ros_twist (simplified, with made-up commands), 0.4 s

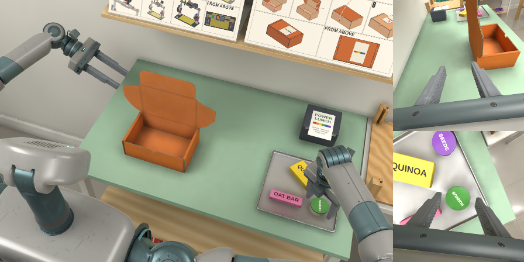R 501 -540 37, 11 -8 -99, -58 -82 1, 76. L 692 210 142, 0 -88 -47, -100 0 0, 57. Base. Camera -221 -387 1157, 60 20 -78, 34 -94 1

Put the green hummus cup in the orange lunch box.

right_twist: {linear: {x: 0.002, y: 0.001, z: -0.007}, angular: {x: 0.00, y: 0.00, z: 0.00}}
right_gripper: {position: 0.076}
left_twist: {linear: {x: 0.000, y: 0.000, z: 0.000}, angular: {x: 0.00, y: 0.00, z: 0.00}}
left_gripper: {position: 0.057}
cmd_vel: {linear: {x: 0.000, y: 0.000}, angular: {z: 0.000}}
